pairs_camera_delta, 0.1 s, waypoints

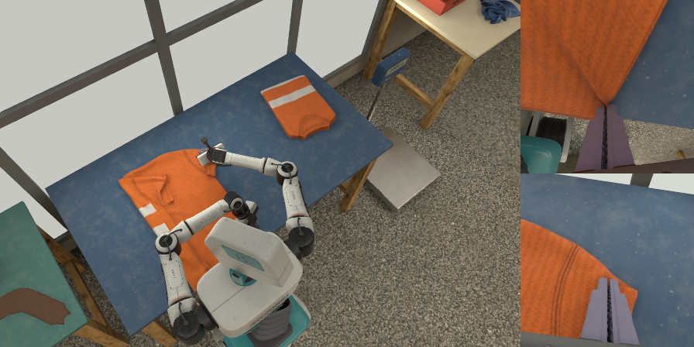R -282 -103 1949, -43 -11 90, 80 -51 32, 2. L -5 266 1761, 39 61 68, 45 -78 44, 2. Base. Camera 1684, 3 -49 -87

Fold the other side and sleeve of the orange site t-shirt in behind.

R: position x=+5 y=-6 z=-5 rotation rx=-0.3 ry=+0.6 rz=+0.0 grip=-2 | L: position x=+0 y=+0 z=-7 rotation rx=+0.4 ry=+0.0 rz=+0.6 grip=-1 | base forward=+0 left=+0 turn_left=+0.0
